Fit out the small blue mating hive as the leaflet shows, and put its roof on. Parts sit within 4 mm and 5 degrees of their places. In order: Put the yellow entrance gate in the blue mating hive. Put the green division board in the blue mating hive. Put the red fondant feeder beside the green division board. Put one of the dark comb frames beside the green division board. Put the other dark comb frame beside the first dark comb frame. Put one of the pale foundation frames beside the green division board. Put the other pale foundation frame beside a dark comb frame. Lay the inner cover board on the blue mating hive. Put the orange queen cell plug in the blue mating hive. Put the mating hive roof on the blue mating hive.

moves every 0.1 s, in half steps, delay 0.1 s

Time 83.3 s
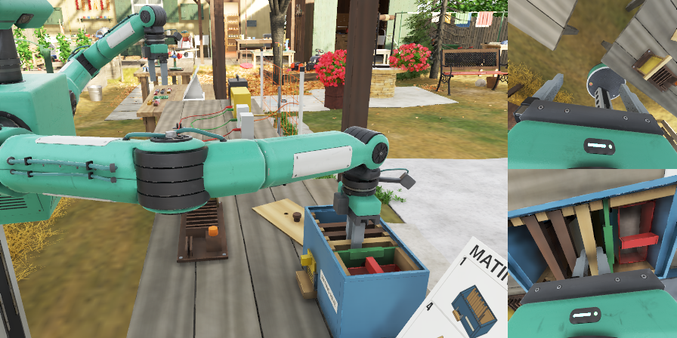C520 R552606429500600500513500401017e472546380 L417547605500600500554500416110e339534635

hold
hold
R497492499
R497470499
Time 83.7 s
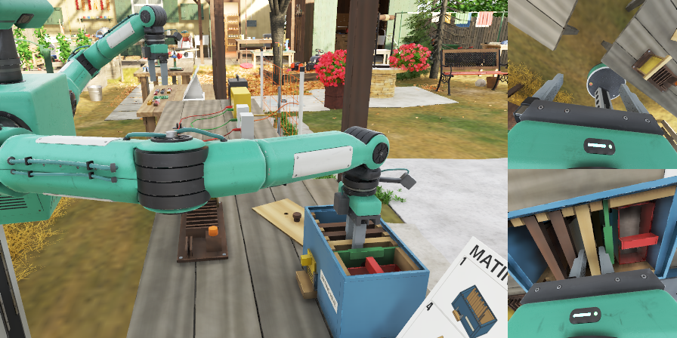C520 R552606429500600500513500401025e472546380 L417547605500600500554500416110e339534635

R494448501
R483436514
R467440535
R449462556
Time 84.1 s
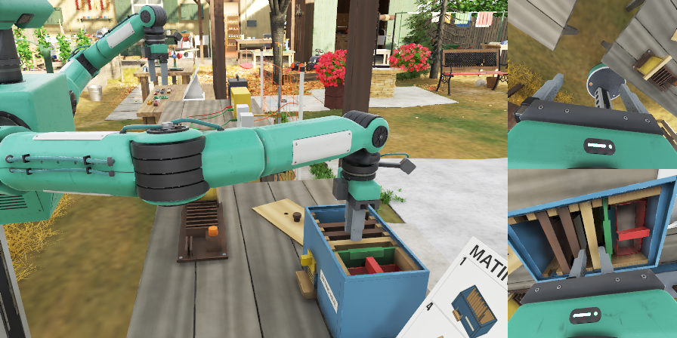C520 R550595431500600500513500401025e472540379 L417547605500600500554500416110e339534635

R435484572
R430494579
R430496579
R430498579
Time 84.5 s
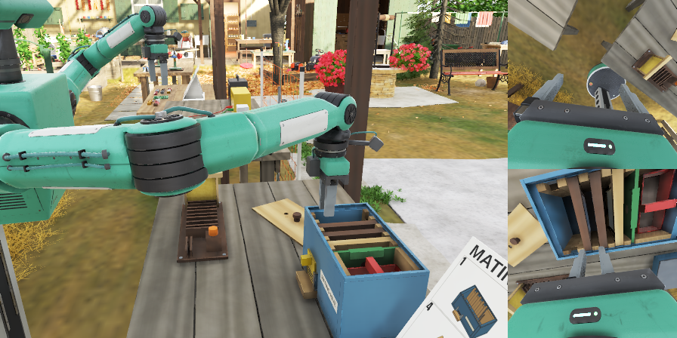C520 R538592445500600500513500401025e471538379 L417547605500600500554500416110e339534635

R430500579e508488526
R430500579
R429498577
R427500578
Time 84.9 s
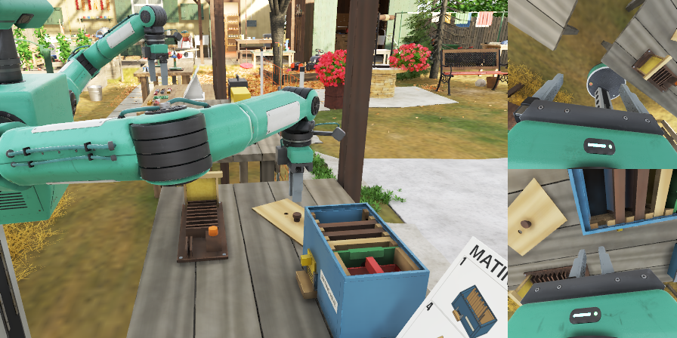C520 R523592462500600500513500401025e472536383 L417547605500600500554500416110e339534635

R429500577
R430500579
R430500579
R429502577
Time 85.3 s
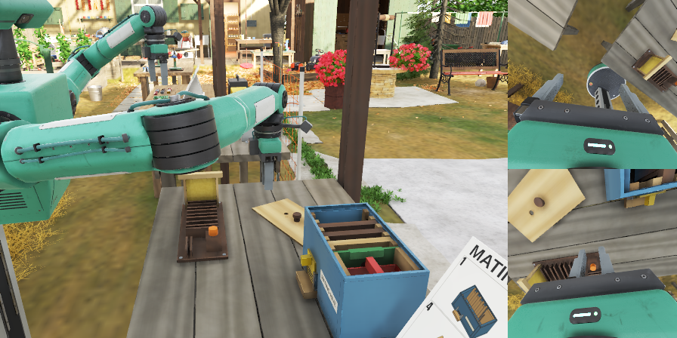C520 R507592480500600500513500401025e475535392 L417547605500600500554500416110e339534635

R429500577
R429500577
R429500577501500502505e506490570
R430500579
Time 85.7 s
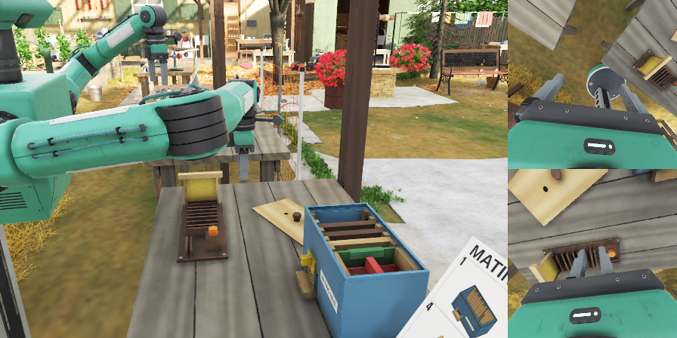C520 R489593500500600500513500401025e477533409 L417547605500600500554500416110e339534635

R430498579502500499503
R429500577
R431500576
R431500576
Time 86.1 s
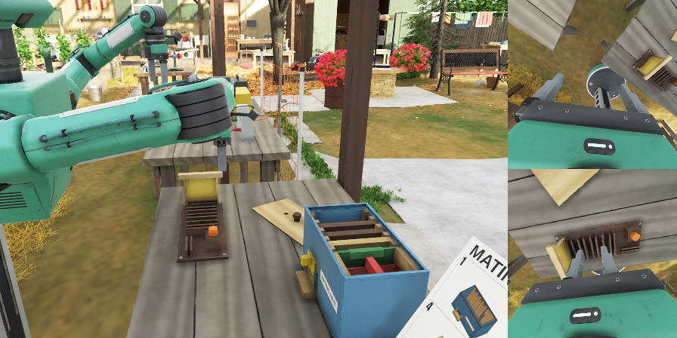C520 R474593517500600500513500401033e476532426 L417547605500600500554500416110e339534635

R431500576
R432502575
R439508567
R459522542
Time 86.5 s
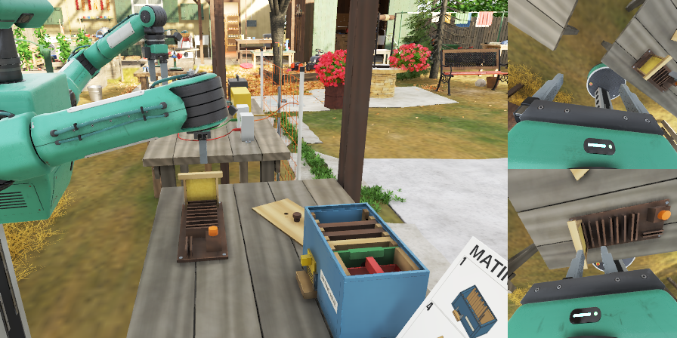C520 R461594532500600500513500401033e474532440 L417547605500600500554500416110e339534635

R480528518
R492518502
hold
hold
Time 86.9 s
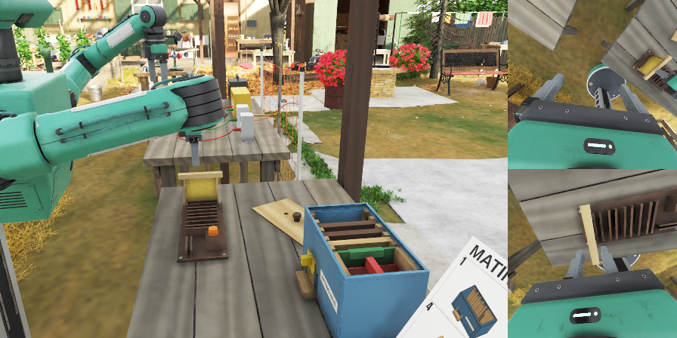C520 R455599539500600500513500401033e472534447 L417547605500600500554500416110e339534635

R499498498
R499504498
R499520498
R499534498
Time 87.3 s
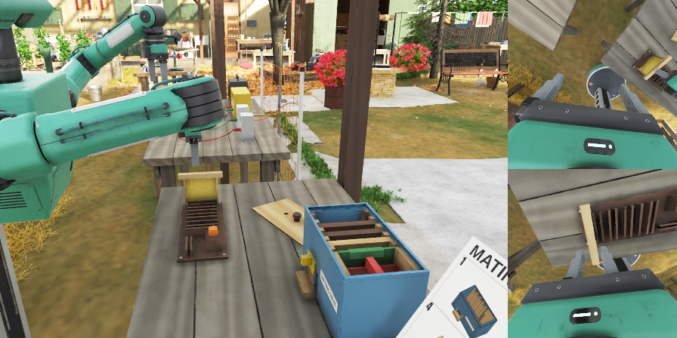C520 R455600539500600500513500401033e472535447 L417547605500600500554500416110e339534635

R499538498
R498536497
R498534497
R499528498
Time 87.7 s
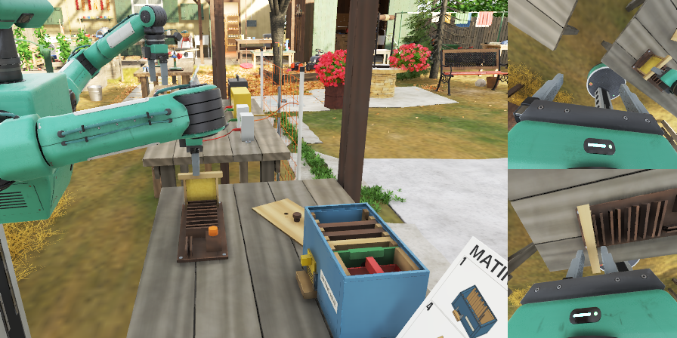C520 R455607539500600500513500401033e473539448 L417547605500600500554500416110e339534635

R499514498
hold
R498498497500500500467
hold
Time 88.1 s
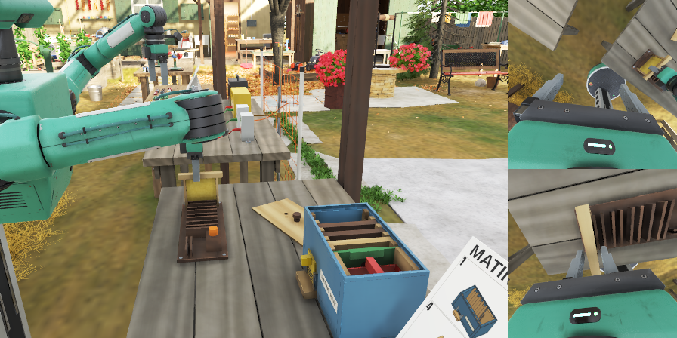C520 R455611539500600500513500401033e473541448 L417547605500600500554500416110e339534635

hold
hold
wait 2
R499474498
R499446498
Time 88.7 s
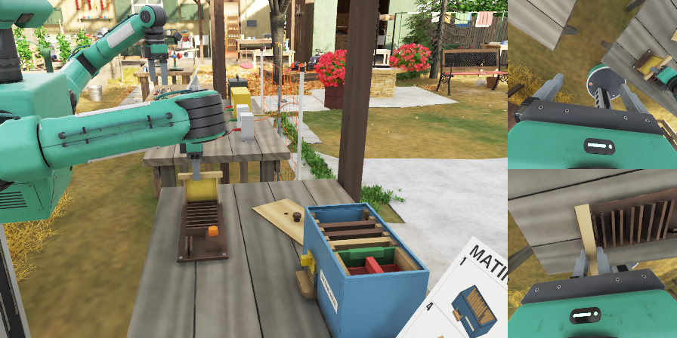C520 R455611539500600500513500401017e473541448 L417547605500600500554500416110e339534635

R499418498
R498400497
R498392497
R500392496
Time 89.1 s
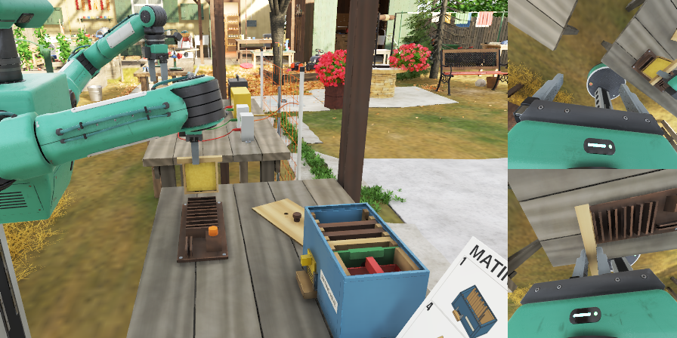C520 R455595539500600500513500401017e472532447 L417547605500600500554500416110e339534635

R511398487
R525408474
R548436452
R568470434
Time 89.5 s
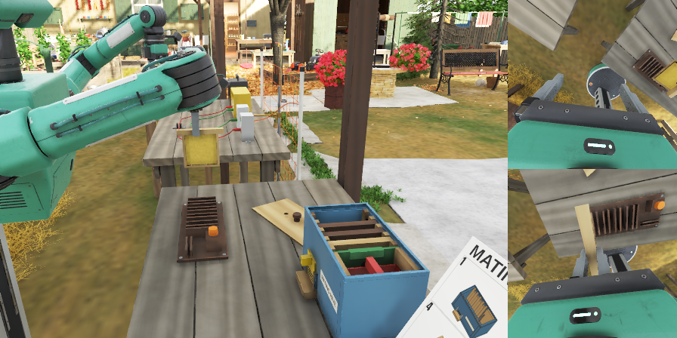C520 R458573536500600500513500401017e470522443 L417547605500600500554500416110e339534635

R579490425
R579496425
R578494426
R578494426
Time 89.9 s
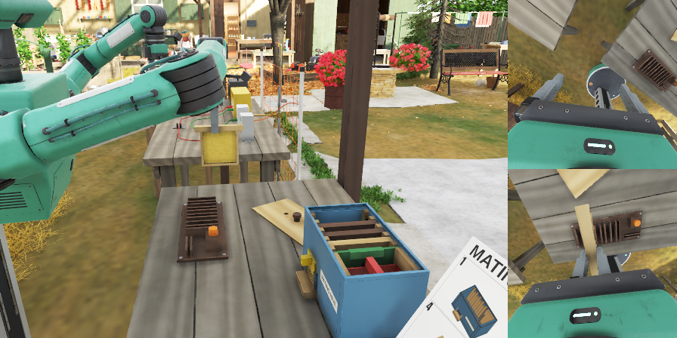C520 R475569522499600500513500401017e474522428 L417547605500600500554500416110e339534635

R578494426
R578496426
R577496424
R578496423
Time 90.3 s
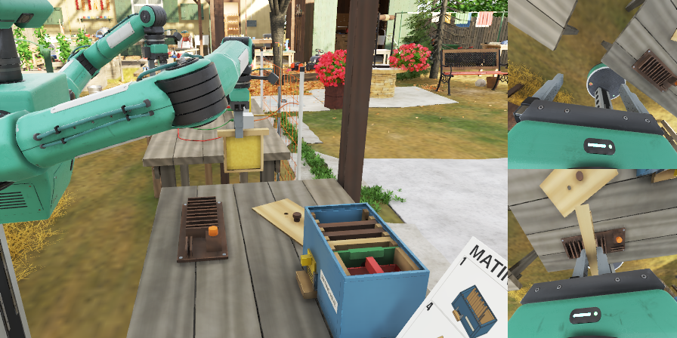C520 R494568504500600500513500401017e475525411 L417547605500600500554500416110e339534635

R579496425
R578496426
R576494427
R578494426
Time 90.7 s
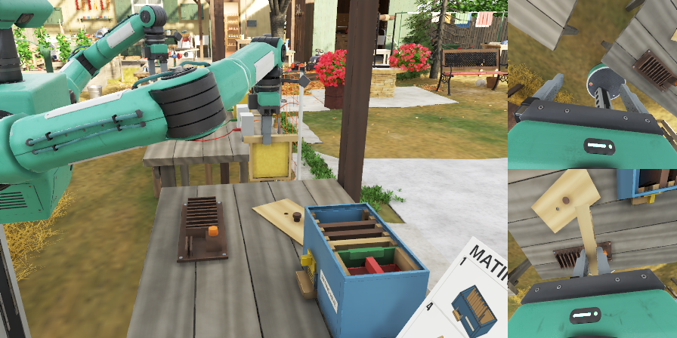C520 R512568488499600500513500401017e475527402 L417547605500600500554500416110e339534635

R578494426
R577494424
R577496424
R578496426
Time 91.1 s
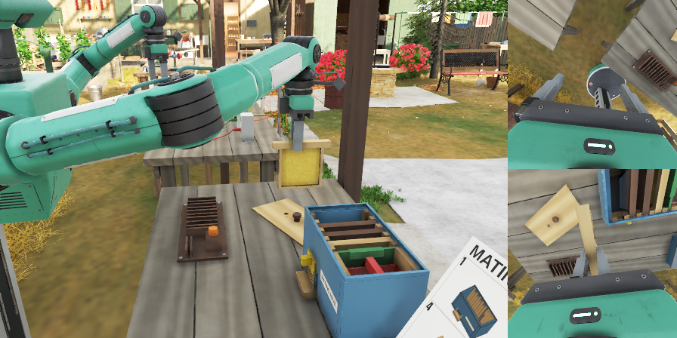C520 R530567472500600500513500401017e475528398 L417547605500600500554500416110e339534635

R576496427
R570502433
R548518452
R525530474
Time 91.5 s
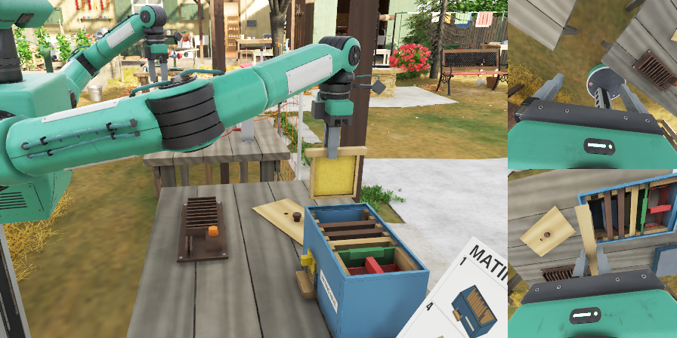C520 R545567459500600500513500401017e475529399 L417547605500600500554500416110e339534635

R507520489
hold
hold
hold
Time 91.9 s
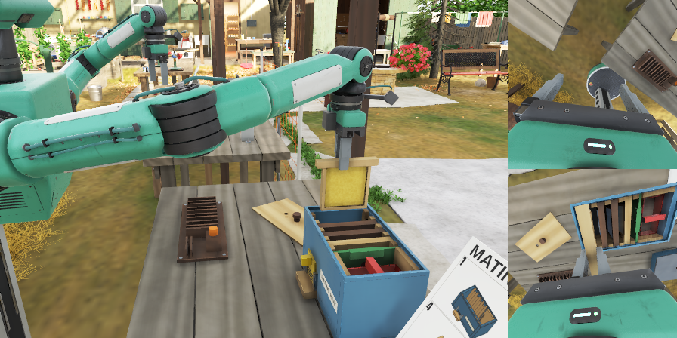C520 R549571456500600500513500401017e476531399 L417547605500600500554500416110e339534635

R499518498
R499542498
R498564497
R496576498
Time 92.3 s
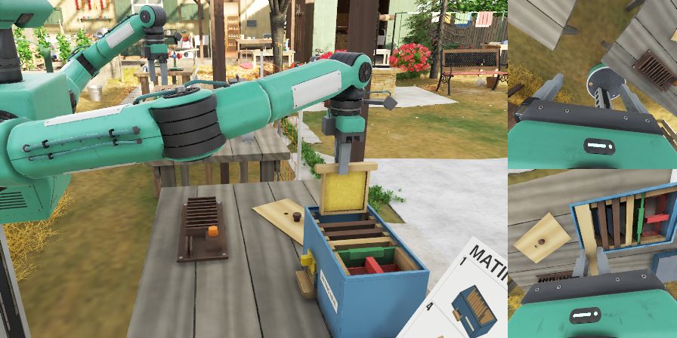C520 R549575456500600500513500401017e476534398 L417547605500600500554500416110e339534635

R496584498e504536495
R496580498
R498562497
R498544497
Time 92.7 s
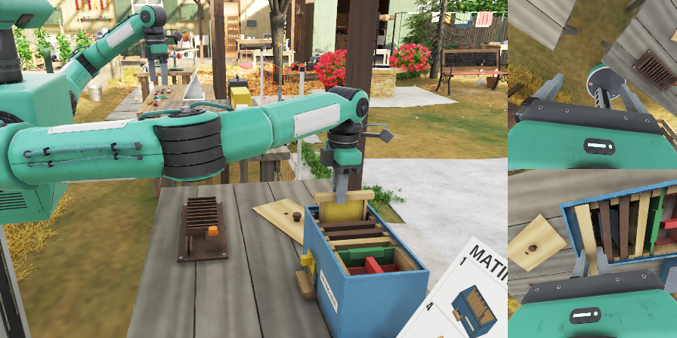C520 R549595456500600500513500401017e477543396 L417547605500600500554500416110e339534635

R499522498
hold
hold
hold
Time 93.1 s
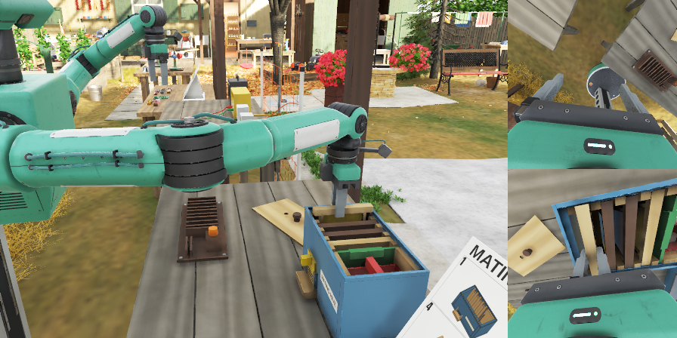C520 R549600456500600500513500401017e477544396 L417547605500600500554500416110e339534635

hold
R498500497
R496504498
R496508498
R498508497500502500500
R498508497
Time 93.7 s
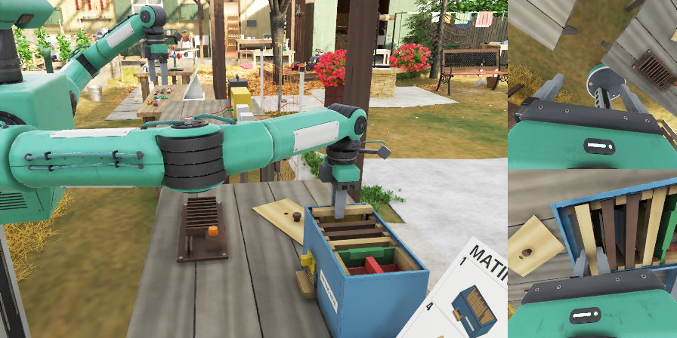C520 R549601456500600500513500401017e477545396 L417547605500600500554500416110e339534635

R497508499
R497510499
R499510498
R498510497
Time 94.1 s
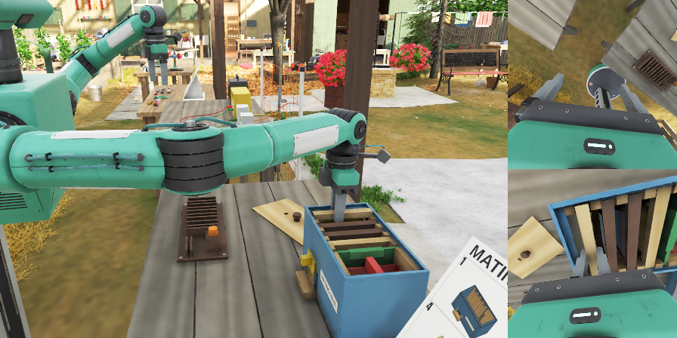C520 R549603456500600500512500401017e477546396 L417547605500600500554500416110e339534635

R496510498
R496510498
R498508497
R499508498
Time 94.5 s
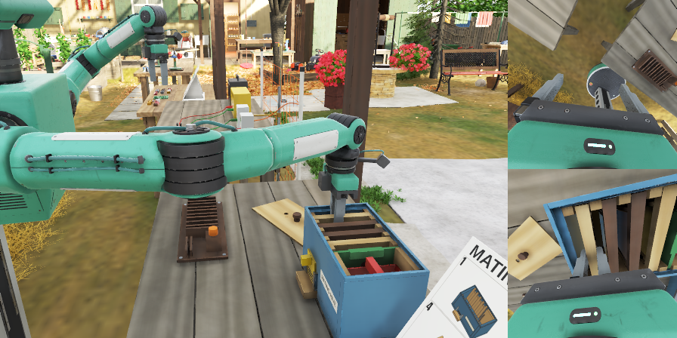C520 R549606456500600500512500401017e477547395 L417547605500600500554500416110e339534635

R499510498
R499498498
hold
hold
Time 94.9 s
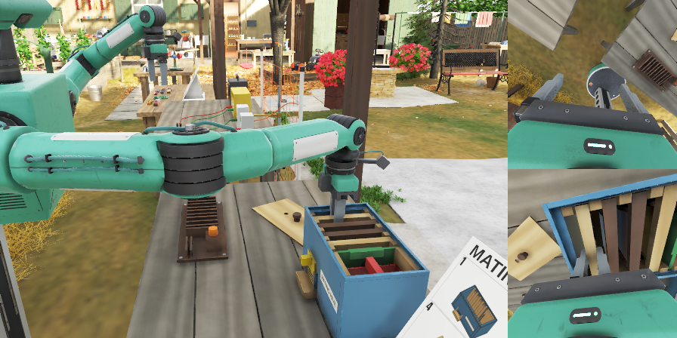C520 R549606456500600500512500401017e477547396 L417547605500600500554500416110e339534635

hold
hold
hold
R498498497500500500510
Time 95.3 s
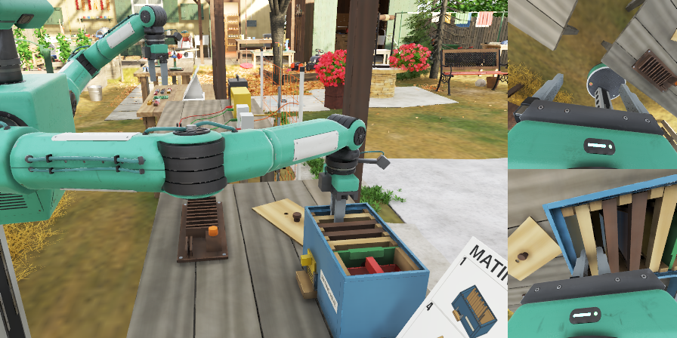C520 R549606456500600500512500401017e477547396 L417547605500600500554500416110e339534635

R498498497500500500508
hold
hold
R497496499
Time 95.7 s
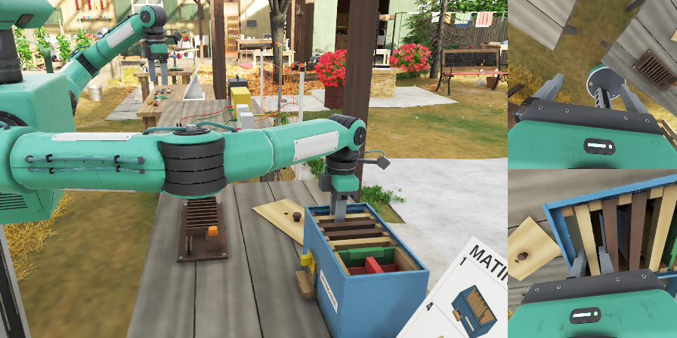C520 R549606456500600500512500401025e477547396 L417547605500600500554500416110e339534635

R497476499
R498454501
R494436513500496500500
R489432534500492500500
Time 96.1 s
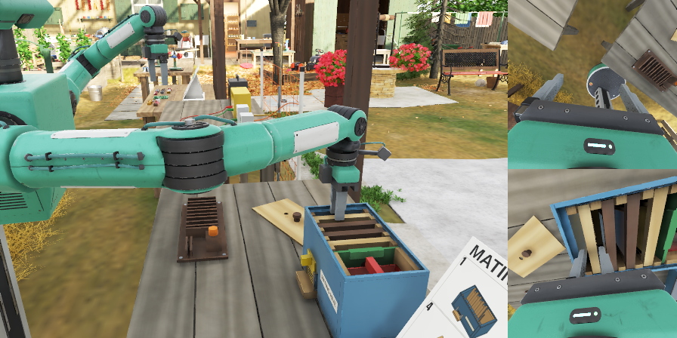C520 R549600457500600500513500401025e477545396 L417547605500600500554500416110e339534635

R484450562500488500500
R478474586500484500507
R475496597500480500500
R475512597500480500511
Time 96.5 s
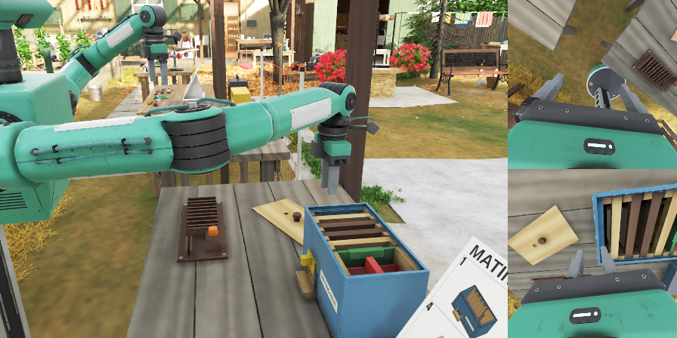C520 R544591475500600500525500403032e478540408 L417547605500600500554500416110e339534635

R475530590500482500500
R477540585502482499506
R478550582502482499500
R478556579500484500500
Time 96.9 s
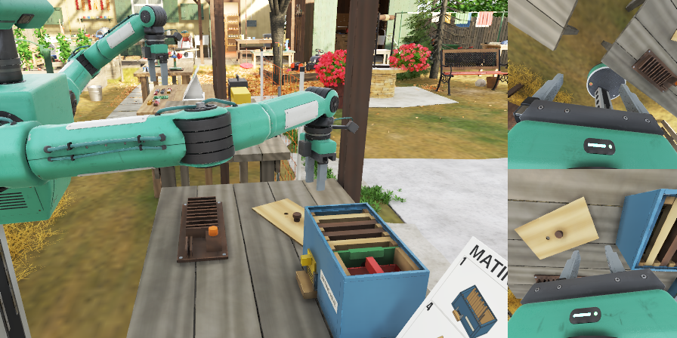C520 R539600495500600500539500408049e478545423 L417547605500600500554500416110e339534635

R480560578499484498500
R478564575501484497500
R480566569502486499500
R483564558500488500500
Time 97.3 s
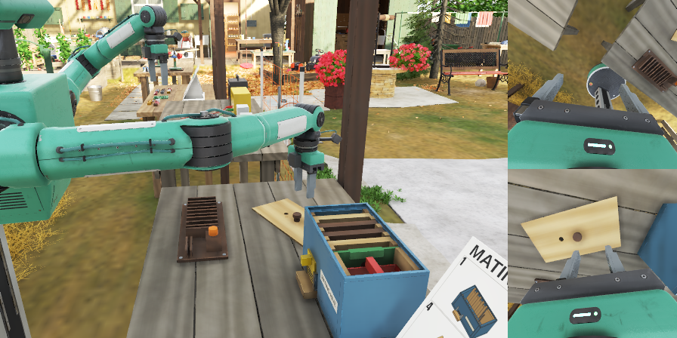C520 R535612510500600499548499412049e477551435 L417547605500600500554500416110e339534635

R489558536500492500500
R493546516
R497524502
hold
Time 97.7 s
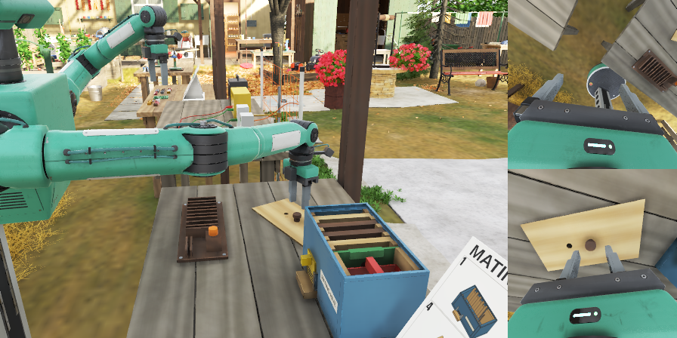C520 R533624517500600499552500415049e474558445 L417547605500600500554500416110e339534635

hold
hold
hold
hold
hold
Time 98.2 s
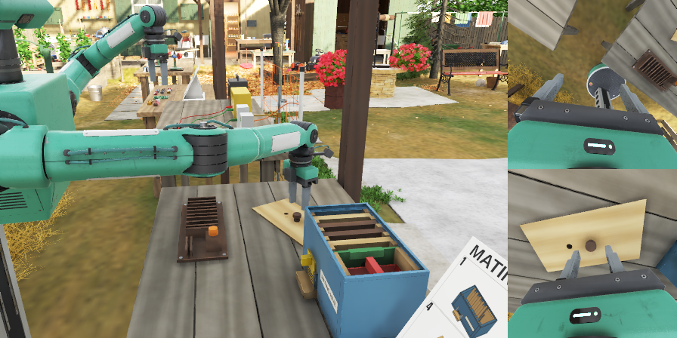C520 R533624517500600499552500415049e474559446 L417547605500600500554500416110e339534635

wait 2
R495514499502498499500
R493532499
R494540497
R495536499
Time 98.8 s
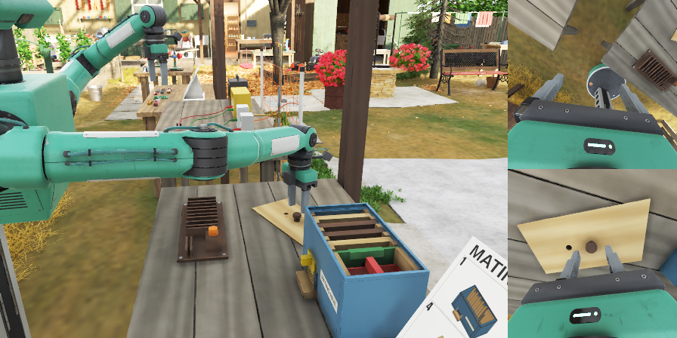C520 R533628518500600500553500415049e474561445 L417547605500600500554500416110e339534635

R495532499
R496528498
R498516497
hold
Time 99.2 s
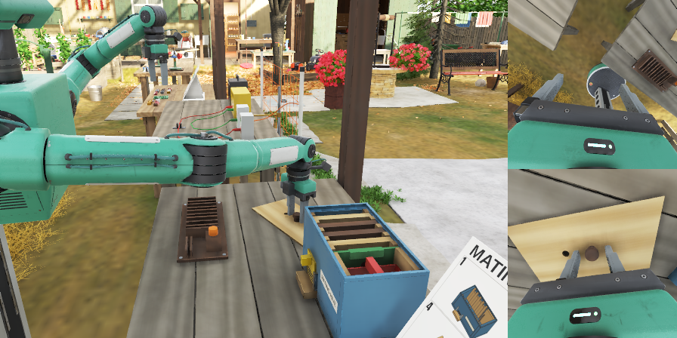C520 R532635518500600500553500415049e473565446 L417547605500600500554500416110e339534635

hold
R498498497500500500460
R499498498500500500460
R497498499500500500460
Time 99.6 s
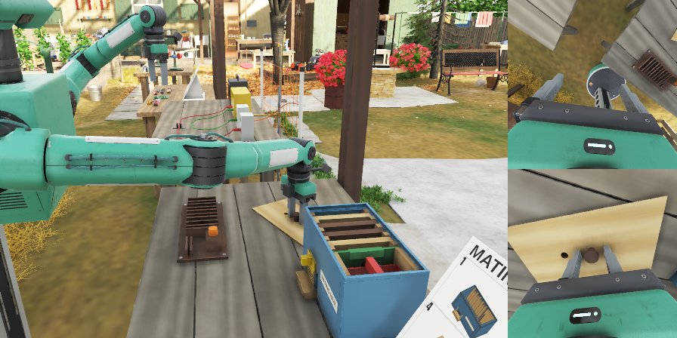C520 R533636518500600500553500415033e473565447 L417547605500600500554500416110e339534635

R496498498500500500475
hold
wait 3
R498472497
R499444498
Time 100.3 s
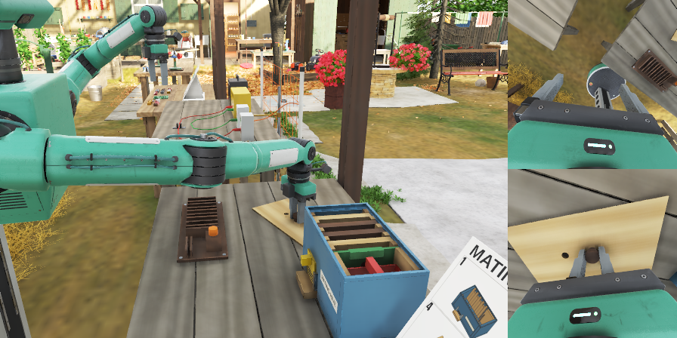C520 R532636518500600500553500415025e473564446 L417547605500600500554500416110e339534635

R500414496502502499500
R498396492
R499388487
R501388481501502502500
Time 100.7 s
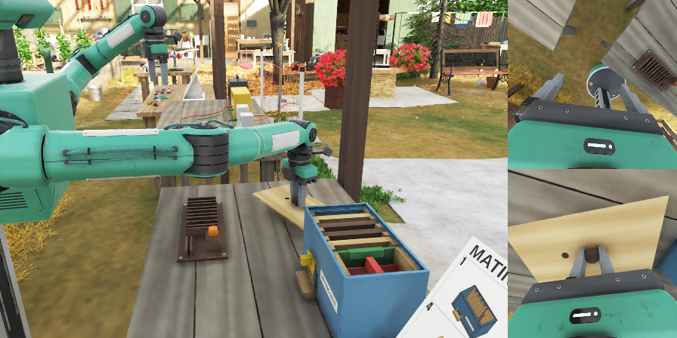C520 R533617517501600501552500415025e475553442 L417547605500600500554500416110e339534635

R504392470501504502500
R506398458500506500500
R510412437500508500500
R514426419500510500500
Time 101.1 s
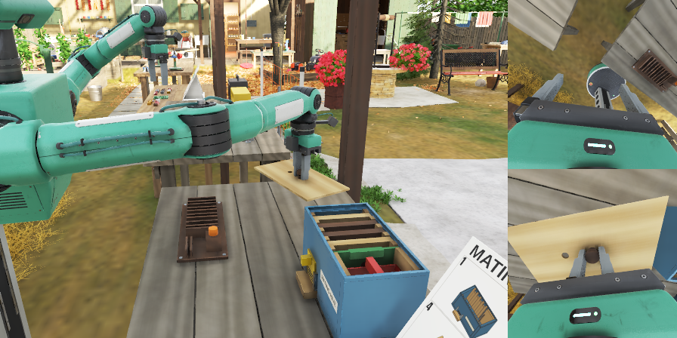C520 R534595510501600501549500413025e477542433 L417547605500600500554500416110e339534635

R516444403500512500500
R517462396500514500500
R517480392501514502500
R518492391500514500500
